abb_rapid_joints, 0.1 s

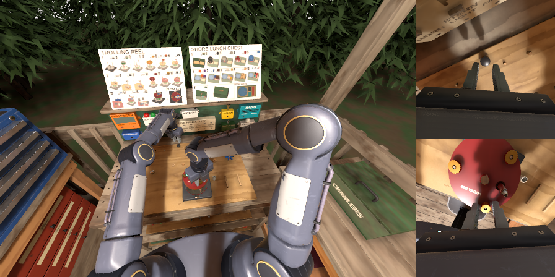R joints -26 33 11 110 -28 53 26, 371 -19 140, 0 0 -100, 49 -87 0, 25. L joints -6 78 13 24 -30 76 -16, 719 104 74, 12 -7 -99, -50 -87 1, 25. Torso joints 566. Base. Camera 55 -11 723, 71 -10 -70, -14 -99 0
T_ROB_R: MoveAbsJ [-25.6,32.8,10.8,110.1,-28.4,53.0,26.5], vmax, fine, tool0;
T_ROB_R: g_MoveTo 25.0;
T_ROB_L: MoveAbsJ [-5.6,78.0,13.0,23.8,-30.2,75.5,-16.3], vmax, fine, tool0;
T_ROB_L: g_MoveTo 25.0;
Set_torso [565.9];
Set_base [0.0,0.0,0.0];

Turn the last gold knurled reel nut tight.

T_ROB_R: MoveAbsJ [-20.5,33.6,17.2,110.0,-32.1,54.4,1.1], vmax, fine, tool0;
Set_base [0.1,-0.1,0.0];
